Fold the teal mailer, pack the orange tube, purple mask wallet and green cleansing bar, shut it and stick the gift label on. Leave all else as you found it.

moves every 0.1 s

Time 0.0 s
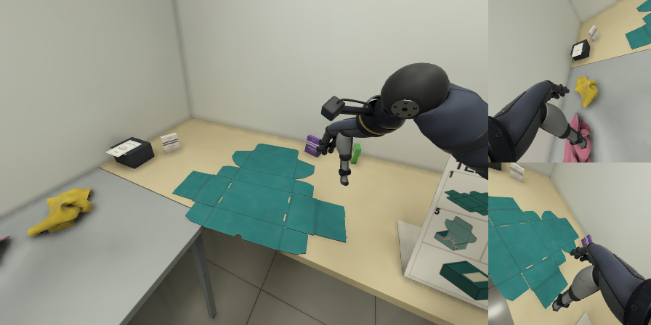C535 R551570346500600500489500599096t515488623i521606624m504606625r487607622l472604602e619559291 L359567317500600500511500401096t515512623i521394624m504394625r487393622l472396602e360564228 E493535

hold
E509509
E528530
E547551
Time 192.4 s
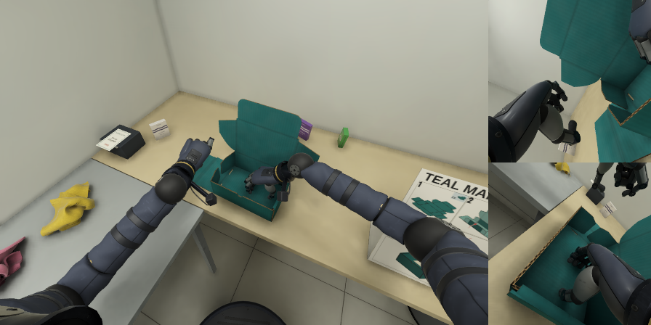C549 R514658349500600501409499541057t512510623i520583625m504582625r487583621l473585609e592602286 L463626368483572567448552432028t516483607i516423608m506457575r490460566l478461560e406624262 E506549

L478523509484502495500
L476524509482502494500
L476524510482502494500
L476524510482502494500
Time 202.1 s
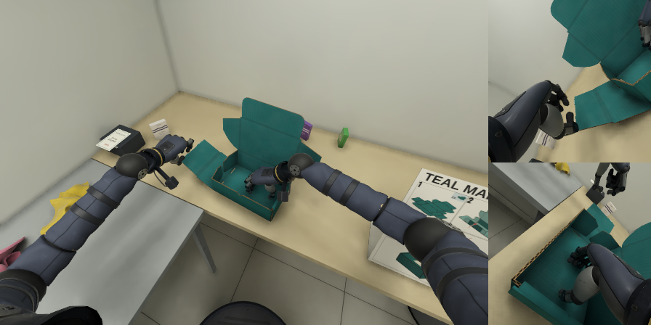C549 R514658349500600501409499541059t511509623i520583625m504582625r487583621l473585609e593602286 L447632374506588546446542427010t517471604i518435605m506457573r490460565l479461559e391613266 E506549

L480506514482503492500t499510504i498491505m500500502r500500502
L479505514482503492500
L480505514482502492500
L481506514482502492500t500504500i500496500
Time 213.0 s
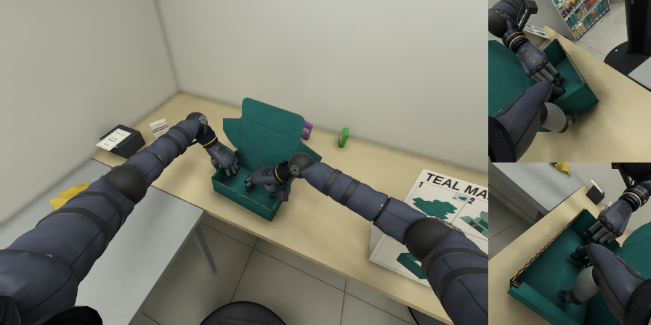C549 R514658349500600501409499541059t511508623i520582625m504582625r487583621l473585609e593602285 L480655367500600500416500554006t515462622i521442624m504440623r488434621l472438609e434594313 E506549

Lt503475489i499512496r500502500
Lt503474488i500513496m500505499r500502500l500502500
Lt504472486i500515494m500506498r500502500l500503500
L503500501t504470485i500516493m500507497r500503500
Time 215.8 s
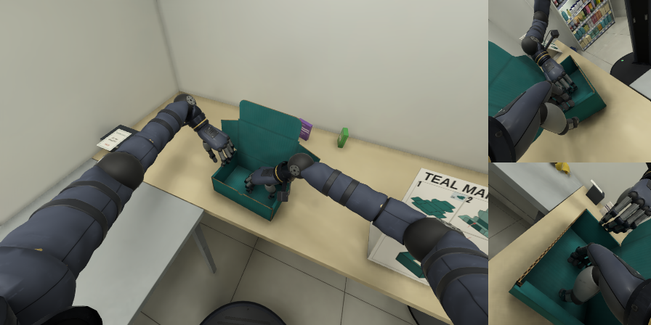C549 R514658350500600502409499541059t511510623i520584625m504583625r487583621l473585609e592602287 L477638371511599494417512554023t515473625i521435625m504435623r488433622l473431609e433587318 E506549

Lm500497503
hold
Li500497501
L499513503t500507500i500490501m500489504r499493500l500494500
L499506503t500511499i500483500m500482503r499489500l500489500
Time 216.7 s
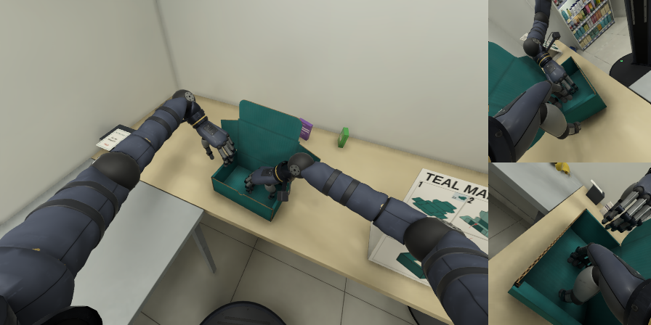C549 R514658349500600501409499541059t511509623i520583625m504582625r487583621l473585609e593602286 L477635371509599494416511553053t515484625i521417626m504414627r487422622l473420609e431586317 E506549

hold
Lm500504499
hold
L500502503499499500500
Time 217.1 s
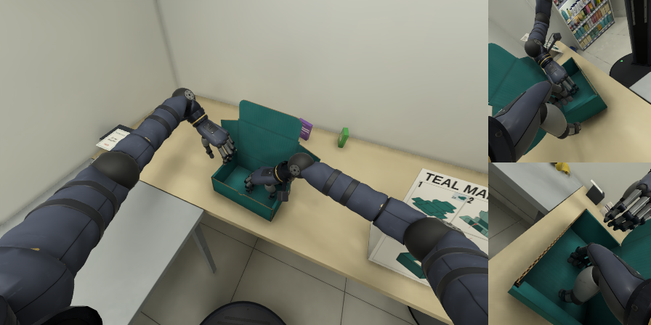C549 R514658349500600501409499541059t511509623i520583625m504582625r487583621l473585609e592602286 L477634371509599494416511553047t515484625i521422625m504422625r487422622l473420609e431586317 E506549

L498500504498495501500
L497497505497491502500
L495495506496487503500
L494493507495484504500
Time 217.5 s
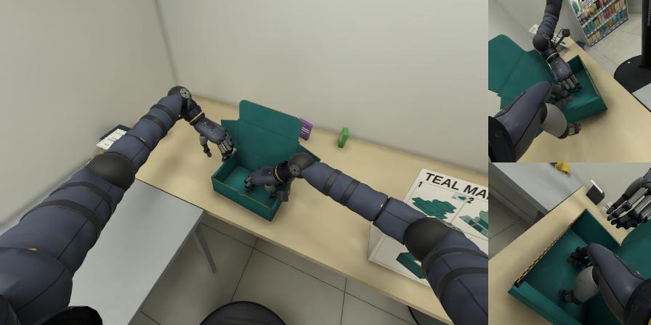C549 R514658349500600501409499541059t511509623i520583625m504582625r487583621l473585609e592602286 L475631372507599491409510539047t515484625i521422625m504422625r487422622l473420609e428587316 E506549

L494493507494482504500e486498497
L494493508494482504500
L494493508494482504500
L494493507494482504500
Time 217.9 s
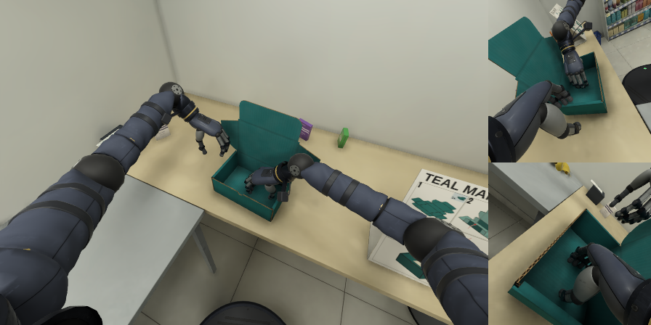C549 R514658349500600501409499541059t511509623i520583625m504582625r487583621l473585609e592602286 L472628373504599484401506512047t515484625i521422625m504422625r487422622l473420609e423586315 E506549

L493493507494482503500
L493493508494483503500
L493494509494483503500
L493495511494482502500
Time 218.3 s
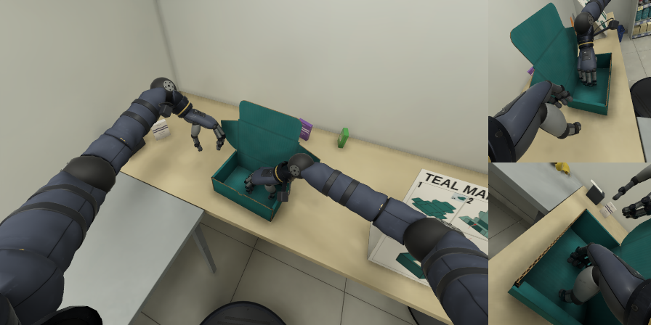C549 R514658349500600501409499541059t511509623i520583625m504582625r487583621l473585609e592602286 L469624376505597476401502486047t515484625i521422625m504422625r487422622l473420609e419586314 E506549

L492498514493482501500
L492500517492483500500
L492500519492483499500
L492500519493483499500
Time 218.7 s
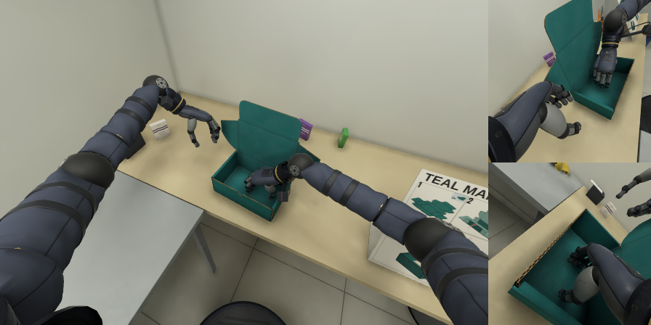C549 R514658349500600501409499541059t511509623i520583625m504582625r487583621l473585609e592602286 L466622381513594468408499460047t515484625i521422625m504422625r487422622l473420609e419584315 E506549

L491501519493483499500
L491502519492483499500
L492501519492483498500
L493500519493482498500
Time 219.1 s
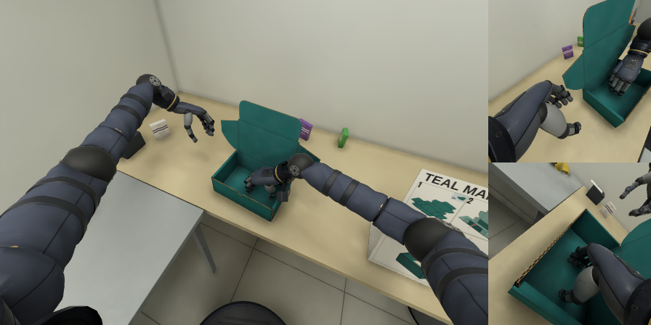C549 R514658349500600501409499541059t511509623i520583625m504582625r487583621l473585609e592602286 L462622388524589462422495438047t515484625i521422625m504422625r487422622l473420609e420581316 E506549

L495501520493482498500
L501501521493483497500
L511500521494484495500
L517499521496485494500
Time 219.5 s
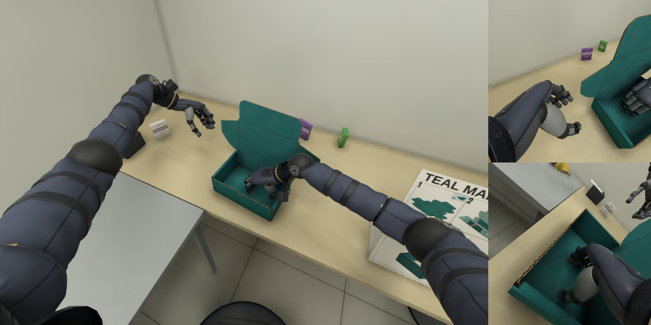C549 R514658349500600501409499541059t511509623i520583625m504582625r487583621l473585609e592602286 L465620396539584462439493421047t515484625i521422625m504422625r487422622l473420609e424579318 E506549

L516499518498488494500
L512501513499492496500
L506502507499496498500
hold
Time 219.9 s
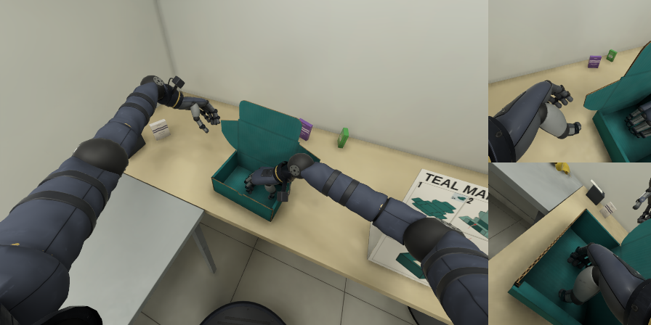C549 R514658349500600501409499541059t511509623i520583625m504582625r487583621l473585609e592602286 L469619399547581465447494415047t515484625i521422625m504422625r487422622l473420609e427579319 E506549

hold
L509504500
L518506496
L522507492e492517491
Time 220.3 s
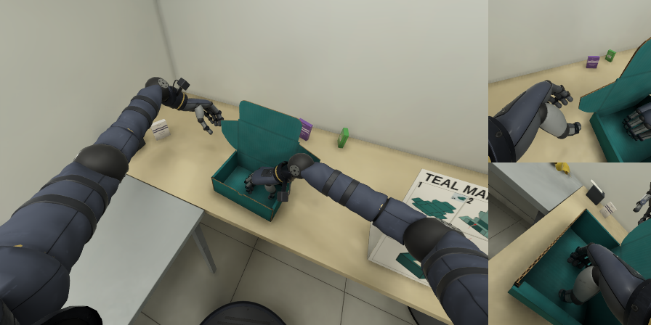C549 R514658349500600501409499541059t511509623i520583625m504582625r487583621l473585609e592602286 L474620397547581465447494415047t515484625i521422625m504422625r487422622l473420609e426582318 E506549

L519506489e487516490
L506505483
L494504478
L487505476
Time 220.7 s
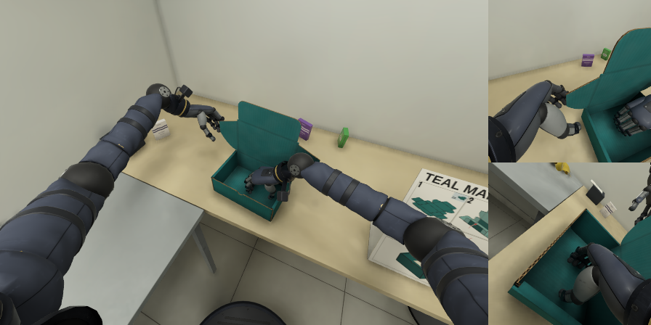C549 R514658349500600501409499541059t511509623i520583625m504582625r487583621l473585609e592602286 L475621388547581466447495415047t515484625i521422625m504422625r487422622l473420609e417589312 E506549

L487507474
L492508473
L497508472i500502500
L506507473
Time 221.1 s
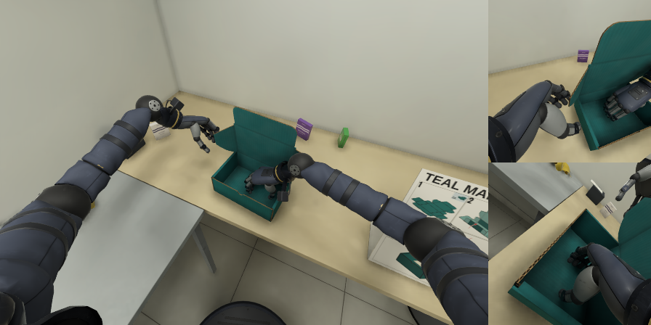C549 R514658349500600501409499541059t511509623i520583625m504582625r487583621l473585609e593602286 L472623377547581466447495415048t515484625i521420626m504422625r487422622l473420609e406595302 E506549

L514504476i500504500
L523500482
L528497489i500504500
L527496496i500504499
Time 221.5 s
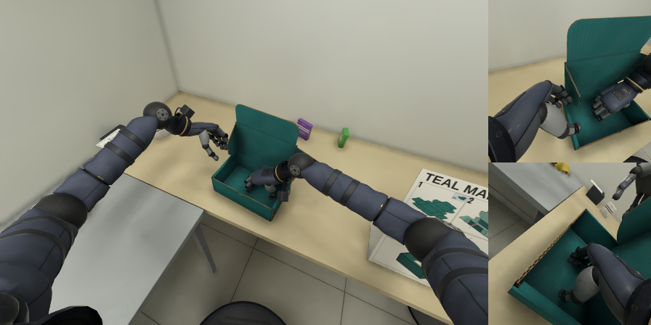C549 R514658349500600501409499541059t511509623i520583625m504582625r487583621l473585609e593602286 L482622368547581465447495415047t515484625i521423626m504422625r487422622l473420609e404598299 E506549

L523497500
L514500501
L504501503
L492502506i501499501
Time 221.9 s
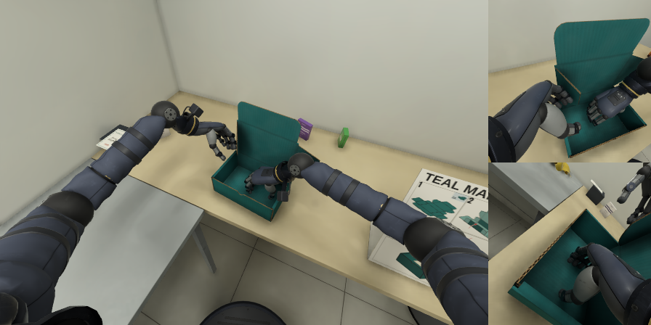C549 R514658349500600501409499541059t511509623i520583625m504582625r487583621l473585609e592602286 L486621367547581465447495415045t515484625i520425625m504422625r487422622l473420609e406599300 E506549

L483501509i501498501
L479501509501500500500
L480501506502501502500i501497500
L488501496504503505500
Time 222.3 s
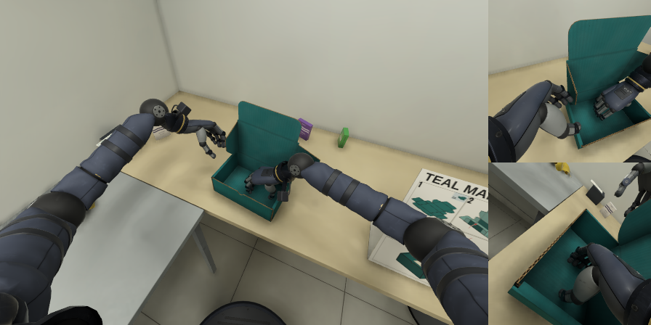C549 R514658349500600501409499541059t511509623i520583625m504582625r487583621l473585609e593602286 L478621369545583467446496416047t515484625i521423625m504422625r487422622l473420609e403597299 E506549

L499499486507504507500e485495493
L505499479509505509500i500499500
L506499477510506510500
L505500481508505509500
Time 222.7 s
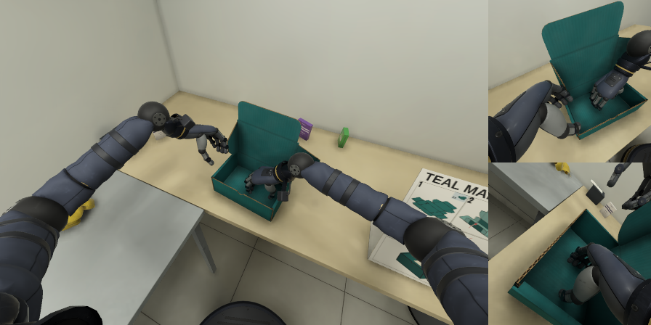C549 R514658349500600501409499541059t511509623i520583625m504582625r487583621l473585609e593602286 L478620361533591475441500419047t515484625i521422625m504422625r487422622l473420609e397595296 E506549

L504501487505504506500
L502501495502502503500i500501500
hold
hold
hold
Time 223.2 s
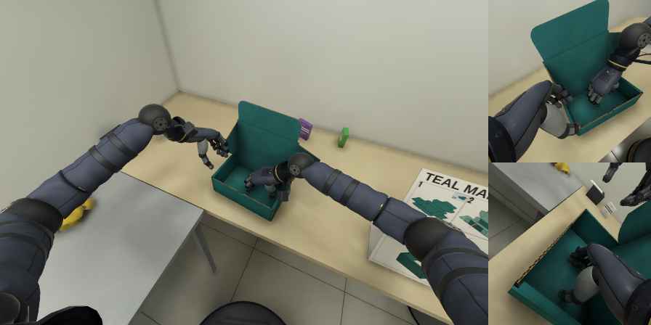C549 R514658349500600501409499541059t511509623i520583625m504582625r487583621l473585609e593602286 L479619356527594479439500421047t515484625i521422625m504422625r487422622l473420609e395595295 E506549

R505512496498501500500r500501500
R506500497498503500500t504501501i501501501m500502501r500502500l500502500 L502502503
R506482500499505500500t504497501i501502501m500502501r500503500l500503500 L508503501502501503500
R506464502500507500500t502505500i501496500m500496500r500495500l500496500 L515503498505502506500
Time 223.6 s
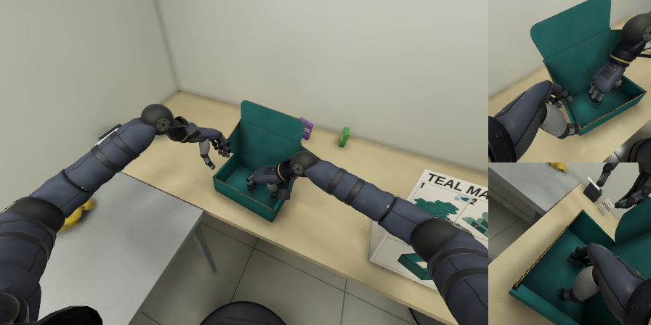C549 R516652347500600500411500546061t515509624i521585626m504585626r487585621l472588609e595601283 L481620356524595481438500422047t515484625i521422625m504422625r487422622l473420609e396595293 E506549

R505454503500507500500t500505500m500495500r500495500l500495500 L523505495508504509500
R505455502500507500500i500496500m500495500r500495500l500496500 L529510495509505512500
R507457502500509501500t500501500m500499500r500497500l500497500e512481504 L535518502510504512500
R510462499498511502500t501515498i500492499m500496499l500498500e514484500 L537525509510502511500
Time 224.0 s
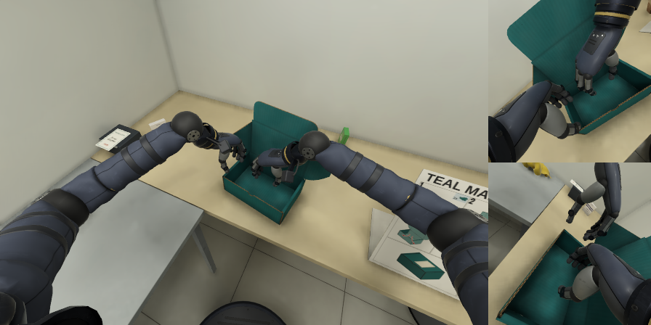C549 R518636348499600500416500555051t515514624i521581626m504580625r487580621l473582610e600594286 L491625356510599491434500425047t515484625i521422625m504422625r487422622l473420609e405597300 E506549

R516474492497513503500t500502500i500497500m500498500 L531532511508501509500
R520486485497516504500t501511498i500494499m500495499 L523537510505500506500
R521493481496518505500t499494501i500502500m500500501 L513541506503500503500
R521494481496518505500m500501500 L505542502
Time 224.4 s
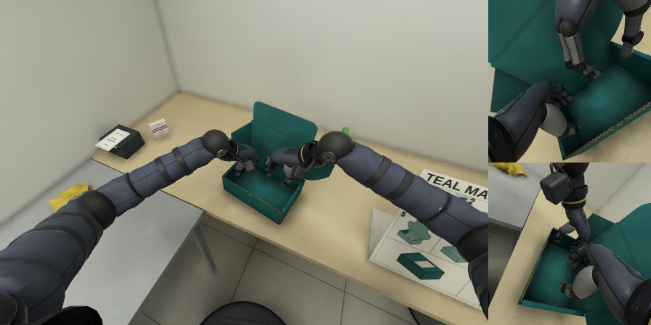C549 R525627343493600496431498573038t516523623i521575625m504576625r487578621l473580609e608592279 L501640360500600499433499426047t515484625i521422625m504422625r487422622l473420609e416602302 E506549

R521495481496517505500 L500541501
R521495481496517505500t500497500 L499538500
R521495482496518505500 L499530499
R522495482496518505500 L499522500
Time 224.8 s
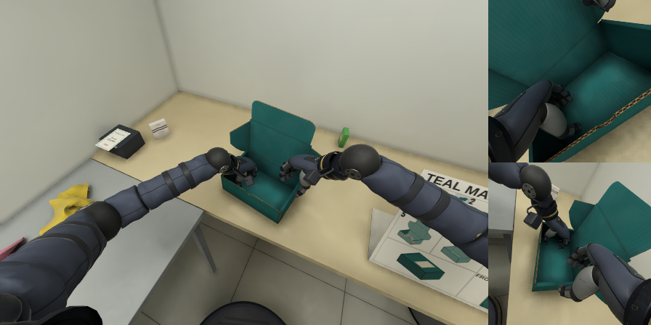C549 R535625334483598494456498590046t515516624i521578625m504578625r487578621l473580609e617592268 L501657360500600500433500426047t515484625i521422625m504422625r487422622l473420609e418607298 E506549

R521495483496517506500 L499516499
R520496486496517506500 L498513497
R520498492496518506500 L498514497i499500500
R519500497496518507500 Lt501500500
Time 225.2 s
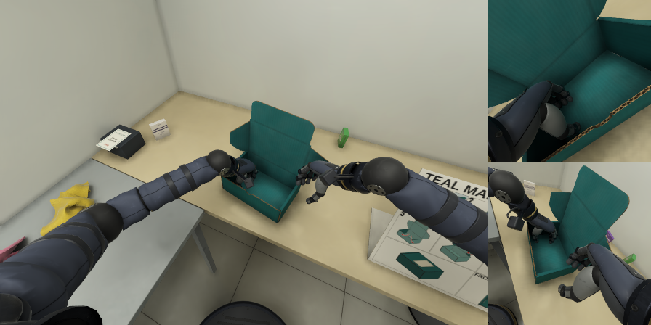C549 R544623329472596495482500598047t515516624i521578625m504578625r487578621l473580609e624590258 L502658361500600500433500426047t514484624i521422625m504422625r487422622l473420609e419609298 E506549

R519500500497517507500
R519500501498517507500 Lt502500500
R519500501498517507500
R518500501498517507500 Lt503499501
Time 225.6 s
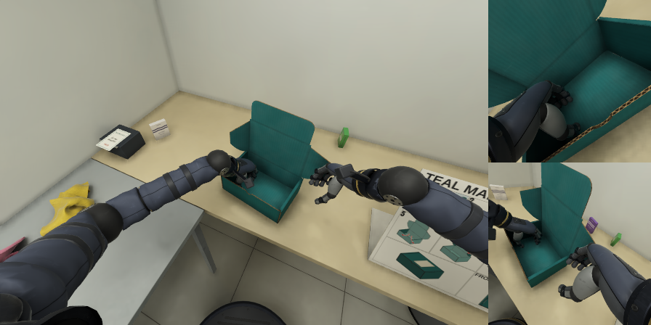C549 R552622328461592501507502600047t515516624i521578625m504578625r487578621l473580609e628588250 L502658361501600500433501426047t513485624i521423625m504423625r487422622l473420609e419608298 E506549

R518499501498517507500 Lm500499501
R518500501498517507500 Li500499501
R517500504498517508500e506492488 Lt504499501
R515499508499517508500
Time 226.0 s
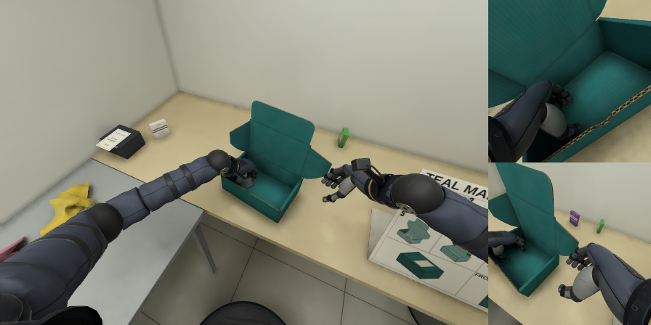C549 R559621329452587510532507594047t515516624i521578625m504578625r487578621l473580609e630585244 L502658361501600500433501426047t514484624i521423626m504423625r487422622l473420609e419608298 E506549

R513498516501517507500
R509498522504516507500 Lm499499500
R506498523504513506500 Lt504499501
R504499519503509504500 Lt505499501
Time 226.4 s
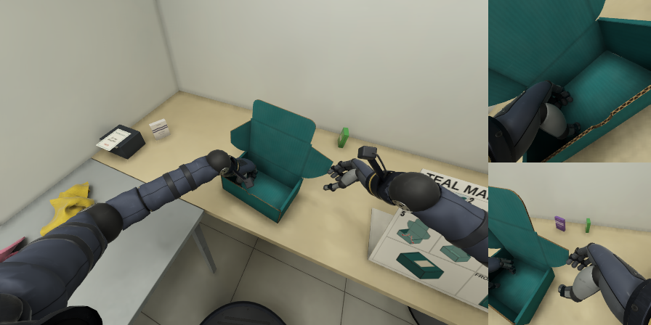C549 R562620337447581525551506586046t515516624i521577625m504578625r487578621l473580609e629588244 L502658361501600500433501426047t514484625i521423626m503422625r487422622l473420609e419608298 E506549

R501500512
R500500506501501500500
Lt505500500i500498499m501500500
R499501502500500500500i501502501
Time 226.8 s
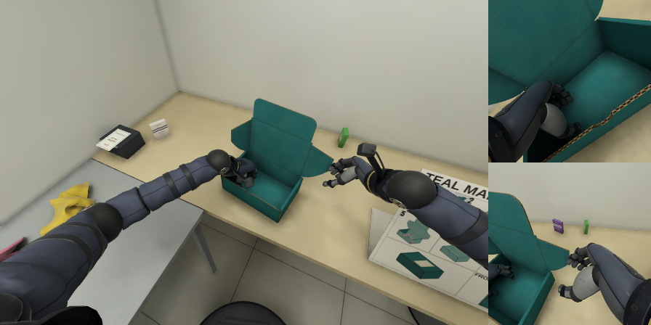C549 R563619339448581528553505585046t515516624i521576625m504578625r487578621l473580609e628590245 L502658361500600500433500426047t514484625i521422626m503422625r487422622l473420609e419608298 E506549

hold
R499502504i501503501 Li500500501m500501500
R498505510500503500500 Li500501500
R497507513500505500500
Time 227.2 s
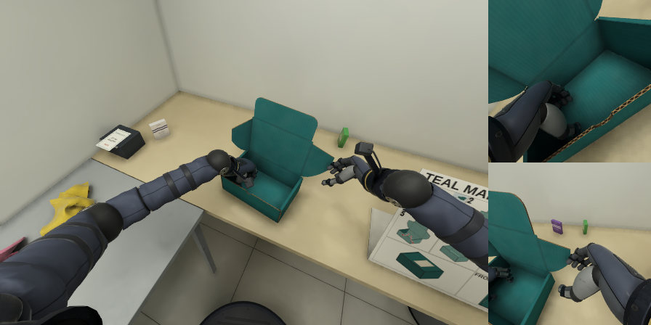C549 R562620341448580530556505583047t515516624i521578626m504578625r487578621l473580609e627592246 L501658361500600500433500426047t515484624i521421625m504422625r487422622l473420609e419608299 E506549

R491506504499504500500 Li500501500
R485504492499502500500 Li500502500
R480504483i500501499
R479505478
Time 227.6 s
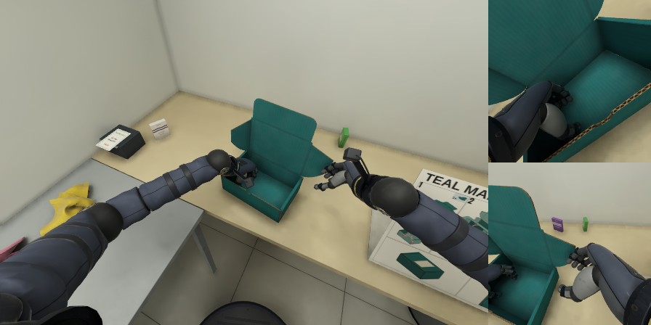C549 R556621336449580531558505581047t515516624i521579626m504578625r487578621l473580609e624596247 L502658361500600500433500426047t515484624i521422625m504422625r487422622l473420609e419608298 E506549

R476506478i500499499
R473507482i500499500e489515503
R470506492e482519513
R469502503e476521521 Li500502501m500500501
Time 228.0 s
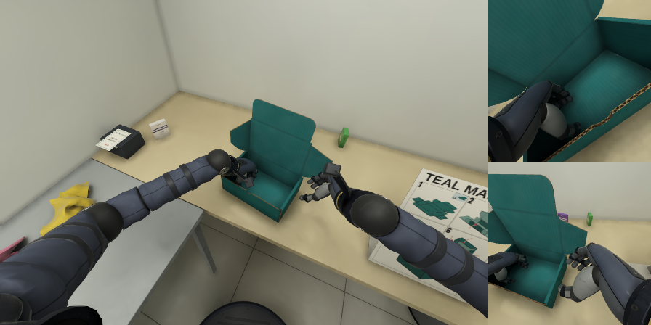C549 R544623330449580531558505581047t515516624i521578625m504578625r487578621l473580609e619603248 L502658361500600500433500426047t515484624i521422625m504422625r487422622l473420609e419608298 E506549

R470498513e473519527 Lt505500501
R475496520e473513529
R481496523e478508526
R488497522e484504521 Lm500499500
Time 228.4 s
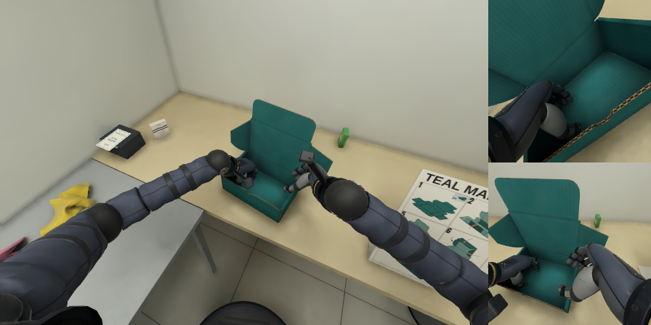C549 R535622336449580531558506581047t515516624i521578625m504578625r487578621l473580609e608609260 L502658361501600501433501426047t515484625i521422626m504423626r487422622l473420609e419608298 E506549

R494499514e491501512
R499500504 Lt505499500i500502499
R506500495
R512500489
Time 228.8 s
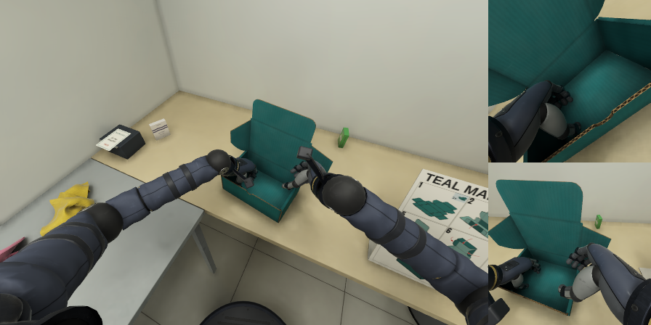C549 R535621338449580531558506581047t515516624i521578625m504578625r487578621l473580609e607609261 L502658361500600500433501426046t515484624i521424625m504422625r487422622l473420609e419608298 E506549

R514500483500500499500 L498514497i500501500
R511498478500500496500
R498493477500500492500 Li500499500
R485490478500500489500
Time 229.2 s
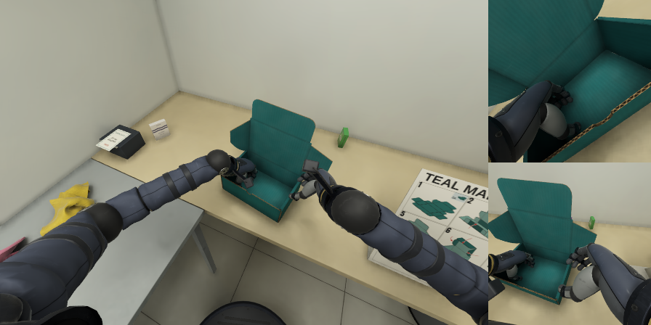C549 R536619328456584531559500581047t515516624i521578625m504578625r487578621l473580609e610608257 L501658361500600501433501426046t515484624i521424625m504422625r487422622l473420609e418608298 E506549

R481490483499500490500 Lt504499501
R485492488499500492500e481504521 Li500499500
R492496495e490501514 Lt504500501i500499500
R498499500500500499500
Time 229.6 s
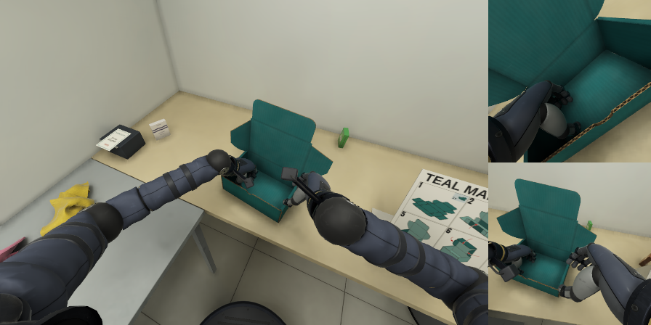C549 R532616323464588531559495581047t515516624i521578625m504578625r487578621l473580609e604611265 L502658361500600500433500426046t515484624i521423625m504421625r487422622l473420609e419608298 E506549

Lm500501500
R500501502
R502501502
R512502502499500501500
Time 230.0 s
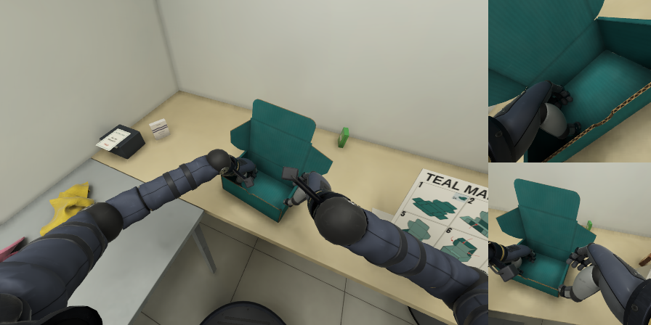C549 R532616323464588531559495581047t515516624i521578625m504578625r487578621l473580609e604610265 L502658361500600500433500426047t515484625i521423625m504422625r487422622l473420609e419608298 E506549

R524503502499500502500
R539505501499500504500 Lt503501500
R550505502499500506500e552464452 Lm499502500
R555504504499499507500e552451448
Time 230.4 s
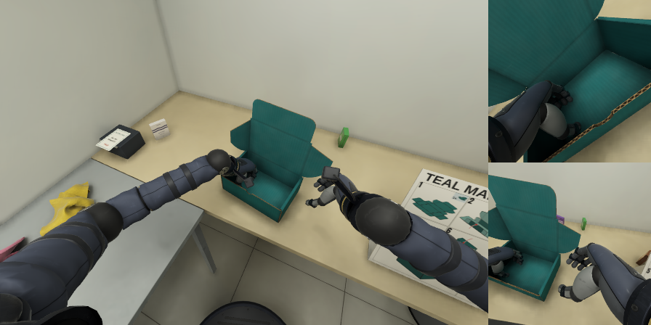C549 R550617323458586530559500581047t515516624i521578625m504578625r487578621l473580609e619601251 L501658361500600500433500426047t515484624i521423625m504422625r487422622l473420609e419608298 E506549

R553504509499499506500e542448455
R544505523500500506500e524462474
R533505538501501506500e508484495 Li500499501
R514506544501501504500
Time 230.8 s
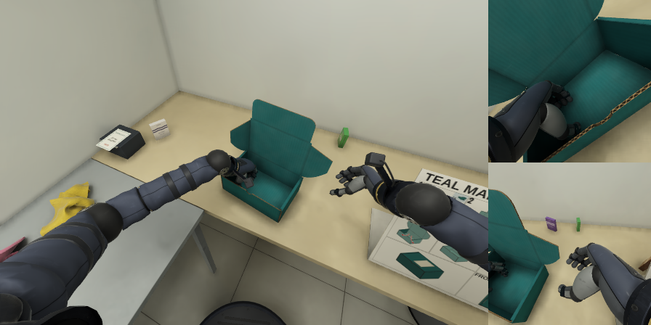C549 R566619331451582530558505581047t515516624i521578625m504578625r487578621l473580609e631586239 L501658361500600500433501426047t515484624i521423625m503422625r487422622l473420609e419608298 E506549

R495507541501500502500 Lm501501501
R482506525 Lt504500501
R478504507 Lm501499500
R478503490
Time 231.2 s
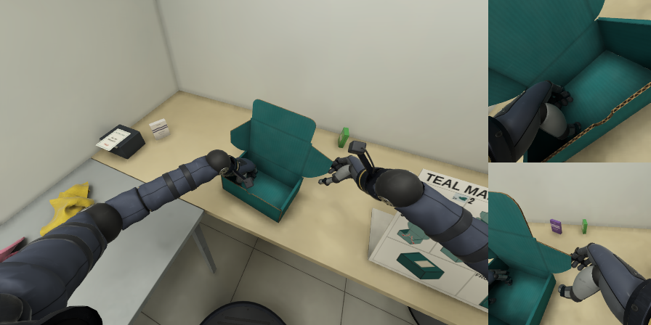C549 R560621341450581531558505581047t515516624i521578625m504578625r487578621l473580609e625595247 L502658361501600501433501426046t515484624i521423626m504423625r487422622l473420609e419608298 E506549

R478504478 Li500498500
R475506476
R472507480i500499500
R468506489e484518510 Lt503501501
